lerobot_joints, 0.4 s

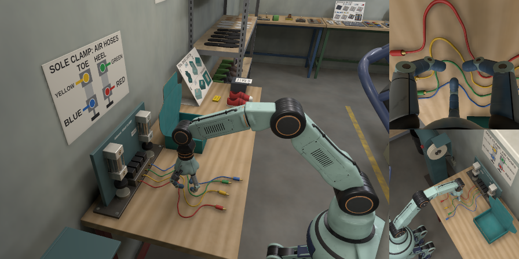R joints -4 29 73 4 70 40, 545 61 44, -8 7 -99, 79 -60 -11, 34, tips 0 -25 132, 21 12 133, -21 12 133. Torso joints 155. Base. Camera 311 755 810, 24 -80 -55, -96 -29 1
{"j1.pos": -4.3, "j2.pos": 29.5, "j3.pos": 73.4, "j4.pos": 4.0, "j5.pos": 70.3, "j6.pos": 39.9, "grip.pos": 24, "thumb_x.pos": 0.0, "thumb_y.pos": -24.9, "thumb_z.pos": 132.4, "index_x.pos": 21.4, "index_y.pos": 12.5, "index_z.pos": 132.5, "middle_x.pos": -21.4, "middle_y.pos": 12.3, "middle_z.pos": 132.6, "t1.pos": 155.4, "forward.pos": 0.0, "left.pos": 0.0, "turn_left.pos": 0.0}

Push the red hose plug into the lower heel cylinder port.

{"j1.pos": -6.4, "j2.pos": 35.2, "j3.pos": 67.9, "j4.pos": 6.7, "j5.pos": 92.3, "j6.pos": 21.0, "grip.pos": 24, "thumb_x.pos": 0.0, "thumb_y.pos": -24.4, "thumb_z.pos": 132.4, "index_x.pos": 21.5, "index_y.pos": 12.6, "index_z.pos": 132.5, "middle_x.pos": -21.6, "middle_y.pos": 12.7, "middle_z.pos": 132.5, "t1.pos": 155.4, "forward.pos": 0.0, "left.pos": 0.0, "turn_left.pos": 0.0}
